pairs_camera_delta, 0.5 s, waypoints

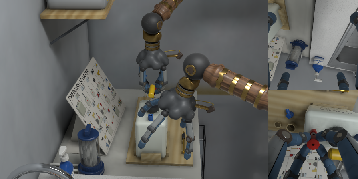R 77 -4 1847, 3 89 45, -70 35 -63, 23, tips 0 -21 179, 21 0 179, 0 22 179, -22 0 179. L 100 147 1503, -31 77 56, 67 59 -45, 195, tips 0 110 179, 110 0 179, 0 -110 179, -110 0 179. Base. Camera 1084, -3 -89 -45

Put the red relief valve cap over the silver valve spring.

R: position x=+1 y=+19 z=+7 rotation rx=+0.0 ry=+0.0 rz=+0.0 grip=-15 thumb thumb_x=+0 thumb_y=+10 thumb_z=-5 index index_x=-15 index_y=+0 index_z=-8 middle middle_x=+0 middle_y=-17 middle_z=-9 ring ring_x=+14 ring_y=+0 ring_z=-7 | L: position x=+0 y=+1 z=+0 rotation rx=+0.1 ry=-0.5 rz=-0.3 index index_x=+0 index_y=+0 index_z=+0 ring ring_x=+0 ring_y=+0 ring_z=+0 | base forward=+0 left=+0 turn_left=+0.0
